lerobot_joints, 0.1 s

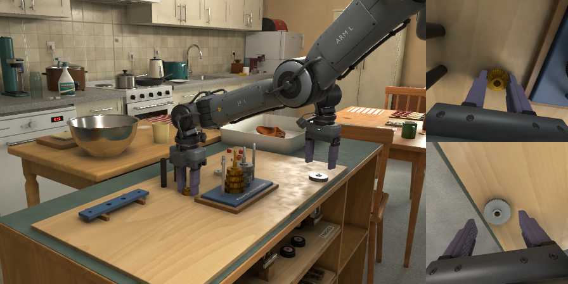R joints 76 39 -120 109 -56 -22 -98, 352 -202 70, 1 0 -100, 96 -27 1, 73. L joints 39 -10 -5 37 17 -76 83, 609 138 27, -1 0 -100, -100 1 1, 35. Torso joints 769. Base. Camera -30 945 425, 55 -80 -25, -82 -57 1
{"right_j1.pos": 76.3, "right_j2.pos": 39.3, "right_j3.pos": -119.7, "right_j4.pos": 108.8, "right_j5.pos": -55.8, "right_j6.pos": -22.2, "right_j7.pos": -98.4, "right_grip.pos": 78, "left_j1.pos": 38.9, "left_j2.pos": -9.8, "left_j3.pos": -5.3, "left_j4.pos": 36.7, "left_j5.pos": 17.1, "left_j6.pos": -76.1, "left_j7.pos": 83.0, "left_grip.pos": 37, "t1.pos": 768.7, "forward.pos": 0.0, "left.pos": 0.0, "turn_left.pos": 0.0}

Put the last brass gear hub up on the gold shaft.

{"right_j1.pos": 76.3, "right_j2.pos": 39.3, "right_j3.pos": -119.7, "right_j4.pos": 108.8, "right_j5.pos": -55.8, "right_j6.pos": -22.2, "right_j7.pos": -98.4, "right_grip.pos": 78, "left_j1.pos": 37.3, "left_j2.pos": -9.6, "left_j3.pos": -6.6, "left_j4.pos": 41.2, "left_j5.pos": 18.5, "left_j6.pos": -79.2, "left_j7.pos": 82.1, "left_grip.pos": 24, "t1.pos": 768.7, "forward.pos": 0.0, "left.pos": 0.0, "turn_left.pos": 0.0}
